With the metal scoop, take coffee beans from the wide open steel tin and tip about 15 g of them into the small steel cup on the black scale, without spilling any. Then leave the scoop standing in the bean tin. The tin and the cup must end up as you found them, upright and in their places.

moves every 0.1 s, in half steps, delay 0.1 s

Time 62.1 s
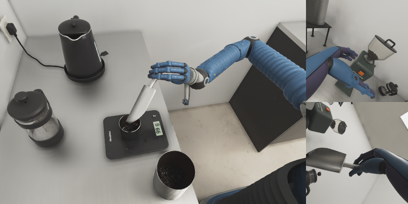C552 R505610364402487487518417448004t516535645i522559642m505548643r490550638e644649465 L525557226427530561560486579116t515527639i523389642m506389642r489388637e591619121

R497504514483500493500
R497504514483500493500
R497504514483498493500
R495506513483498493500
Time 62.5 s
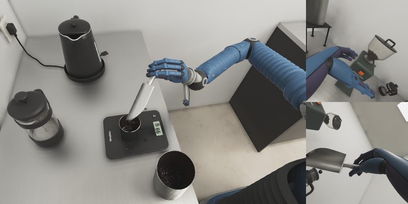C552 R504612367401491487514410459004t516535645i522559642m505548643r490550638e644651465 L525557226427530561560486579116t515527639i523389642m506389642r489388637e591619122

R496504511487500495500
R499500511489500496500
R502498505
hold
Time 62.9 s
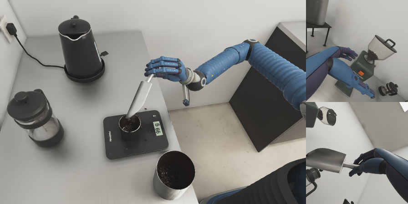C552 R503614370401494487510406469004t516535645i522559642m505548643r490550638e645652464 L525557226427530561560486579116t515527639i523389642m506389642r489388637e591619122

hold
hold
hold
Rt500519497m500495497
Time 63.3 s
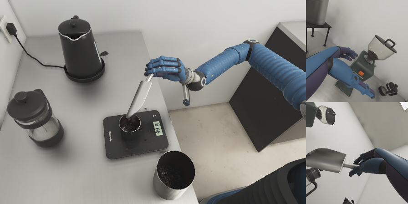C552 R503614370401494487510405469004t516535645i522559642m505548643r490550638e645653464 L525557226427530561560486579116t515527639i523389642m506389642r489388637e591619121

R502494497
hold
R504496497
Re498490503
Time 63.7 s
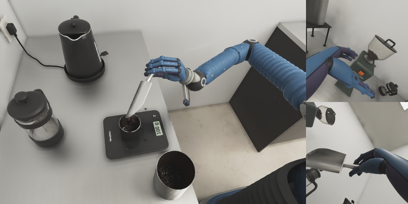C552 R502614370401494487510405469004t515535645i522559642m505548642r490550638e645652464 L525557226427530561560486579116t515527639i523389642m506389642r489388637e591619122

hold
hold
hold
hold
hold
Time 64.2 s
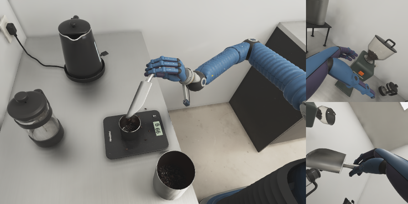C552 R503614370401494487510405469004t515535645i522559642m505548643r490550638e645651464 L525557226427530561560486579116t515527639i523389642m506389642r489388637e591619122

hold
hold
hold
hold
Rm500496499
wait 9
R501500503494498499500
R501506507488498498500
R499512511484498496500
R498514512481498496500m500495497r500496499
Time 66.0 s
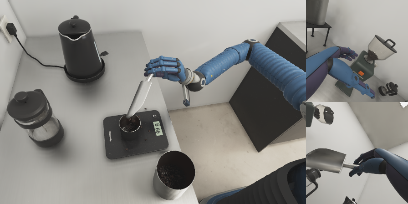C552 R502616371401494486509404474004t515535645i522559642m505548643r490550638e645652464 L525557226427530561560486579116t515527639i523389642m506389642r489388637e591619122

R497514514480498495500
R497516514478496494500
R497514514478496494500e498504499
R498516512481496494500e498500499
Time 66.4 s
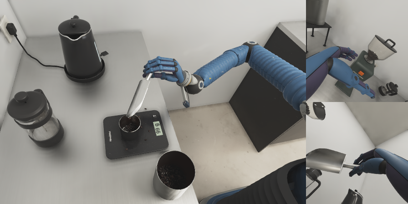C552 R501620374401496485506401489004t515535645i522559642m505548642r489550638e646656463 L525557226427530561560486579116t515527639i523389642m506389642r489388637e591619122

R496514511481496494500
R493516508480496491500
R492514507481496489500
R493512505483494490500
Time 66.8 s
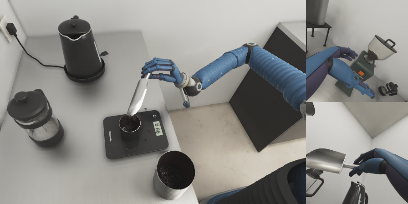C552 R499624377402499482501400504004t515535645i522559642m505548642r489550638e646657463 L525557226427530561560486579116t515527639i523389642m506389642r489388637e591619122

R494514503483494490500e495496502
R492514502481494489500
R491514504482494488500
R491514504484494488500
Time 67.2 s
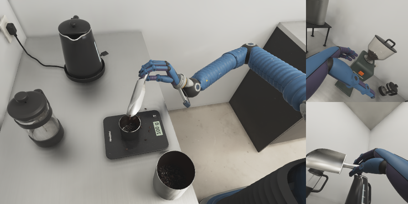C552 R497629378403504477491402519004t515535645i522559642m505548642r489550638e645658463 L525557226427530561560486579116t515527639i523389642m506389642r489388637e591619122

R493512505483494490500
R493512505484494491500e496498500
R494510503486496492500
R497506501490498494500
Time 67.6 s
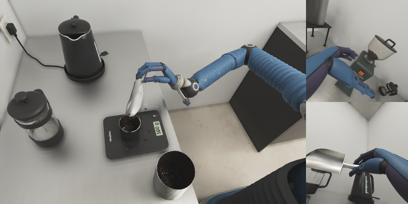C552 R495633379405508471483406530004t515535645i522559642m505548642r489550638e645658462 L525557226427530561560486579116t515527639i523389642m506389642r489388637e591619121

R500502500495498497500
hold
hold
hold
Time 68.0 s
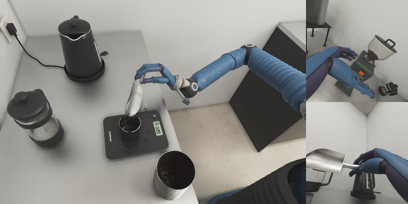C552 R494634379405509470480408533004t515535645i522559642m505548642r489550638e645658462 L525557226427530561560486579116t515527639i523389642m506389642r489388637e591619121

hold
hold
R498490499501498494500
R496486500504496489500
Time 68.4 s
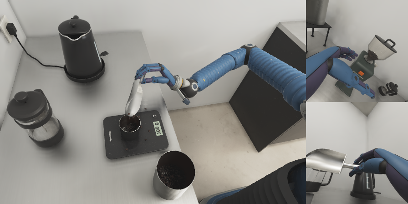C552 R494634379405510470480408533004t515535645i522559642m505548642r489550638e645658463 L525557226427530561560486579116t515527639i523389642m506389642r489388637e591619121

R494484499507494483500
R492482498510494478500m500496498
R488478498509492475500
R488478498509492475500
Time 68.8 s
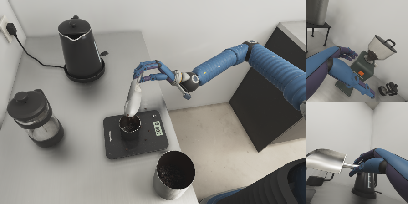C552 R492633379409525467465410526004t515535645i522559642m505548642r489550638e645649465 L525557226427530561560486579116t515527639i523389642m506389642r489388637e591619121

R487478499510492474500
R488478498510492474500
R488478498510492474500
R487478499510494474500
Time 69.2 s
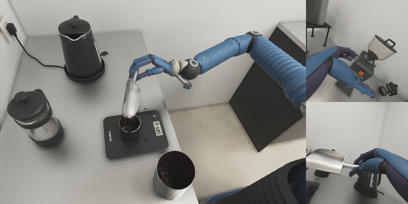C552 R489630379417542464449416519004t515535645i522559642m506548642r489550638e643640467 L525557226427530561560486579116t515527639i523389642m506389642r489388637e591619121

R486478497509494475500e472460500
R487480495509492475500e470468500
R488478498510492474500e469470499
R489484496510494474500e462476495
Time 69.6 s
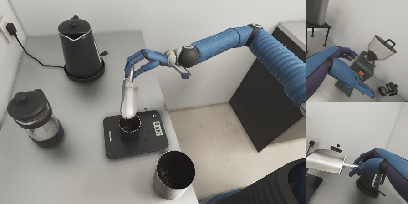C552 R486628379431562463431428508004t515535645i522559642m506548642r489550638e637629467 L525558226427530561560486579116t515527639i523389642m506389642r489388637e591619121

R488480493510496474500e459474495
R490486494510496474500e457470494
R488486493510496474500e455468491
R489486491510496474500e451468489
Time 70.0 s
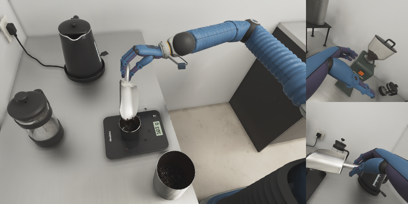C552 R484626378444575466420441502004t515535645i522559642m506548642r489550638e630625466 L525557226427530561560486579116t515527639i523389642m506389642r489388637e591619121

R488484493510496474500
R490486494510498474500
R488486493510498474500
R486488492510496474500
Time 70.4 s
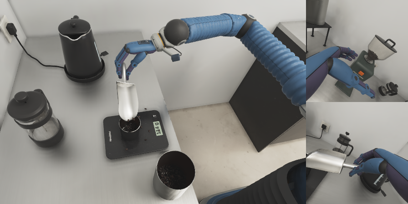C552 R481625377463588471408460495004t515535645i522559643m506548642r489550638e618616463 L525557226427530561560486579116t515527639i523389642m506389642r489388637e591619122

R486488492510496474500
R486488492510496474500m500497499r501495497
R486490492510496474500
R486490492510496474500
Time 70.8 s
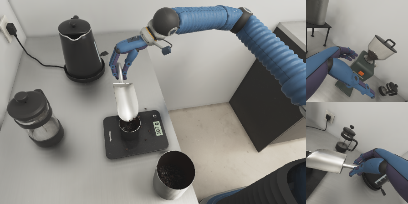C552 R479624376483596477403480490004t515535645i522559643m506548642r490550638e607606459 L525557226427530561560486579116t515527639i523389642m506389642r489388637e591619122

R486490492509496475500
R486490492510496478500
R490492494508496482500
R494492494505498487500
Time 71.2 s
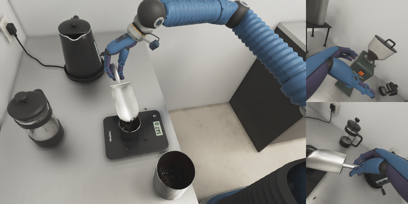C552 R476623375502599483401499486004t515535645i522559643m506548643r490549637e598598454 L525557226427530561560486579116t515527639i523389642m506389642r489388637e591619122

R499494497
hold
hold
hold
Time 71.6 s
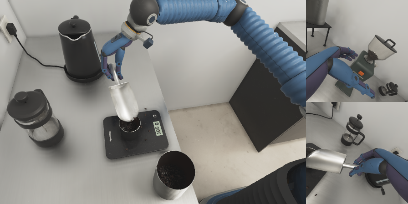C552 R475623375506599485401503485004t515535645i522559643m506548643r490549637e597597453 L525557226427530561560486579116t515527639i523389642m506389642r489388637e591619122

hold
hold
R504482497
R505470496500498500500t501519497m500496498r500497499
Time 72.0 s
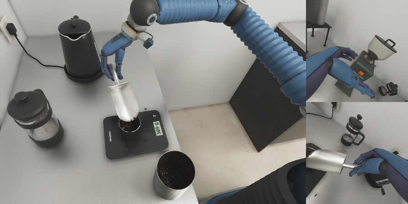C552 R475623375506599485401503485004t515535645i522559643m506548643r490549637e597597453 L525557226427530561560486579116t515527639i523389642m506389642r489388637e591619121

R506462490
R507460483498498499500
R510458474496496500500
R513458464496492500500
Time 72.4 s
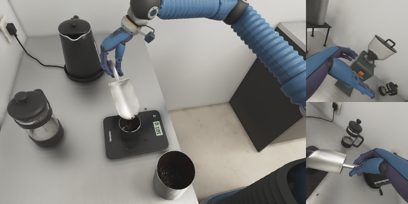C552 R476617373506599484401504484003t515535645i522559643m506548643r490550637e596594452 L525557226427530561560486579116t515527639i523389642m506389642r489388637e591619122

R514462455496488500500
R512466445497484498500
R512474433498478499500e469484478
R512478426500474500500
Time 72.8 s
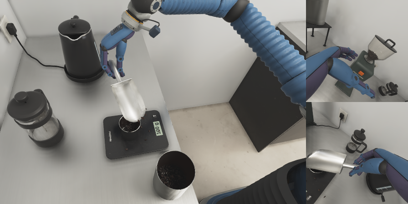C552 R479609362509598482404504473003t515535645i522559643m506548643r490550637e591589448 L525557226427530561560486579116t515527639i523389642m506389642r489388637e591619122

R513486423500474500500
R514488421497474501500
R515492419497472501500
R516496417498472499500e460484466
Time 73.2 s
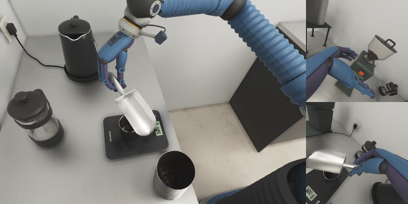C552 R481607347511598484410503457003t515535645i522559643m506548643r490550637e586585444 L525557226427530561560486579116t515527639i523389642m506389642r489388637e591619122

R517498413498474499500e456488464
R517500413500474500500e455488461
R518498418500474500500e459490463
R518500427498476499500
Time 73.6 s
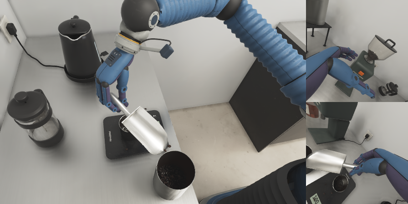C552 R483607329514598487421503439003t515535645i522559643m506548643r490550637e578582437 L525557226427530561560486579116t515527639i523389642m506389642r489388637e591618122

R513498443498482499500
R511500460498488499500
R507498479
R504496493500498500500
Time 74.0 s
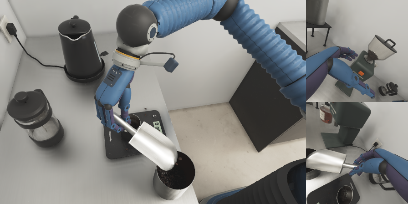C552 R486608317517598489430504429003t515535645i522559643m506548643r490550637e572580431 L525557226427530561560486579116t515527639i523389642m506389642r489388637e591618122

hold
hold
R509494496502500505500
R516492493505500512500
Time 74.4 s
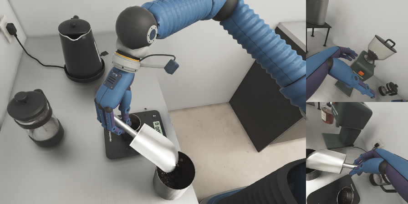C552 R486608316517598489431504428003t515535645i522559643m506548643r490550637e572579430 L525557226427530561560486579116t515527639i523389642m506389642r489388637e591618122

R522490489507500516500
R525490489510500519500
R528486486511500525500
R530482483513500526500
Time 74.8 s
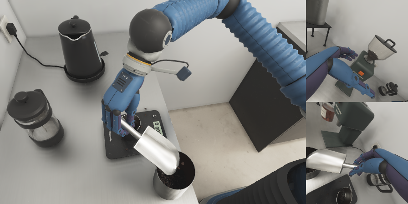C552 R490607314503600496431499428003t515535645i522559643m506548643r490550637e575576432 L525557226427530561560486579116t515527639i523389642m506389642r489388637e591618122

R533480482513500526500e505486498
R533482482513500526500
R535484483515500527500
R536488481515500527500
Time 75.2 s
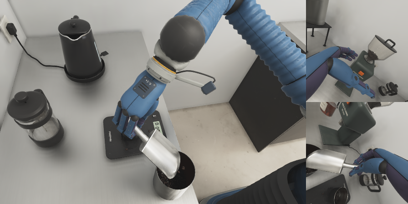C552 R495604311483598506431493428003t515535645i522559643m506548643r490550637e578572432 L525557226427530561560486579116t515527639i523389642m506389642r489388637e591618122

R537492479513500526500t500519497r500497500
R539496480513500526500
R540498479515500527500
R540500479515500527500
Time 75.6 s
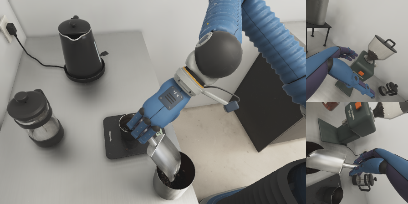C552 R501603309466593515433487427003t515536645i522559643m506548643r490550639e579569432 L525557226427530561560486579116t515527639i523389642m506389642r489388637e591618122

R537502479513500526500e492490486
R533508482511500522500
R532514484510500519500
R531516485510500519500
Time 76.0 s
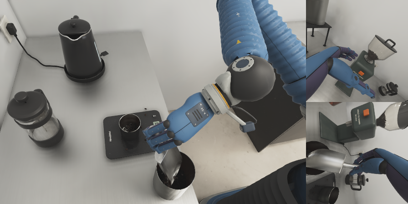C552 R508605305448582525436482425003t515536645i522559643m506548642r489551639e578566429 L525558226427530561560485579116t515527639i523389642m506389642r489388637e591619122

R532520484510500519500
R529522484511500518500
R523522488508500514500
R518522489506500510500
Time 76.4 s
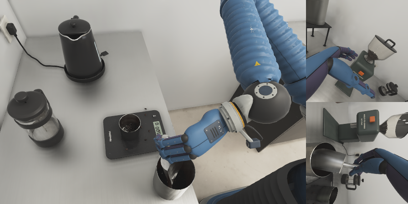C552 R513609302439573530438479424003t515536645i522559643m506548642r489551639e577564426 L525557226427530561560486579116t515527639i523389642m506389642r489388637e591619122

R516524493505500507500e479506484
R512522495503500506500
R508512498
hold
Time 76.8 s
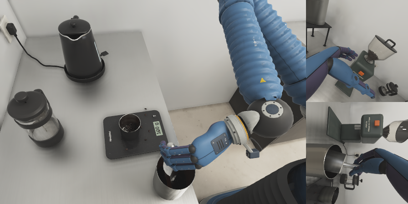C552 R515615300434567532440478423003t515536645i522559643m506548643r489551639e573564423 L525557226427530561560486579116t515527639i523389642m506389642r489388637e591618122

hold
hold
hold
hold
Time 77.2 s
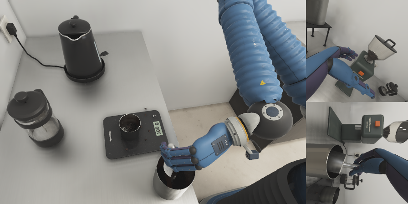C552 R515615300434568532440478423003t515536645i522559643m506548643r489551639e573564423 L525557226427530561560486579116t515527639i523389642m506389642r489388637e591618122

R502498501
hold
R502498501502500501500
hold
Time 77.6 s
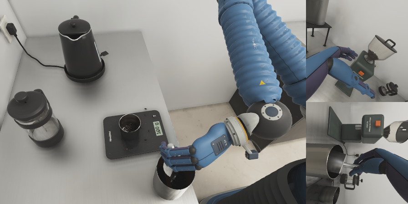C552 R515615301434568532440478423003t515536645i522559643m506548643r489551639e573564424 L525557226427530561560486579116t515527639i523389642m506389642r489388637e591619122

hold
Rt500518497i498482492m500497498
Rt500509499i499491497m500498499r500498499
Rt500499500i499500500m500499500r500500501
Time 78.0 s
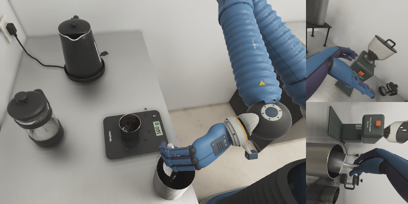C552 R515615301434567533440478423003t515536645i523559643m506548643r489551639e573564423 L525557226427530561560486579116t515527639i523389642m506389642r489388637e591619122

Ri500501500m500501500r500501500
hold
Rt500501500i500500499m500501499r500501499
Rt500500501i500500499m500501499r500501500
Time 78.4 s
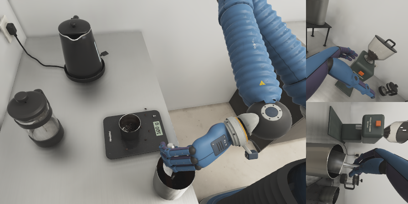C552 R515615301434567533440478423008t515533645i523562643m506550643r489552639e573564423 L525557226427530561560486579116t515527639i523389642m506389642r489388637e591618122

Rt500495500i500504499m500506499r500505499
Rt500488499i500508499m500510499r500510499
Rt500483499i500511500m500515500r500513499
Rt500488499i500507500m500512500r500510499
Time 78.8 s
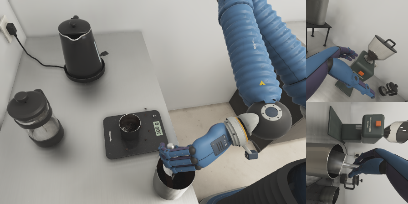C552 R515615301434567533440478423019t515527645i522566642m506556642r489558638e573564423 L525557226427530561560486579116t515527639i523389642m506389642r489388637e591618122

Ri500502500r500506500
Rt500497499m500503500r500503500
R500494496t500497500i501500500m500503500r500504500
R497492489t500498500i501499500m500502500r500502500
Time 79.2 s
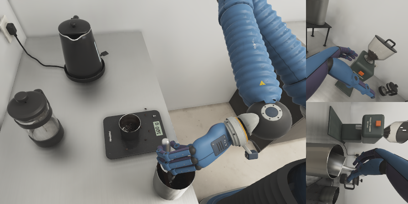C552 R515615301434567533440478423040t515515644i522573642m506568642r489568638e573564423 L525557226427530561560486579116t515527639i523389642m506389642r489388637e591618122

R494490485t500495499i500502500m500504500r500504500
R495490484t500498500i500499500m500501500r500501500
R502486485t500495499i500503500m500504500r500504500
R511480488t500499500i500499500m500501500r500501500
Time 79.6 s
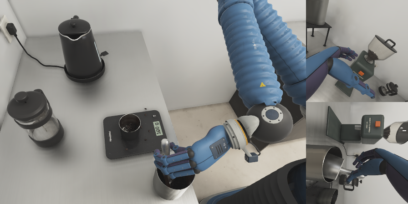C552 R514614298434567533440478423046t515512644i523573642m506572642r489572638e572562421 L525557226427530561560486579116t515527639i523389642m506389642r489388637e591618122

R521470487t500496499i500503500m500504500r500504500
R529460484t500499500i500499500m500500501r501500500e501480487
R534454485t500495499i500503500m500503500r500503500e503478486
R536450486t500498500i499500500m501500500r500500499e508474486
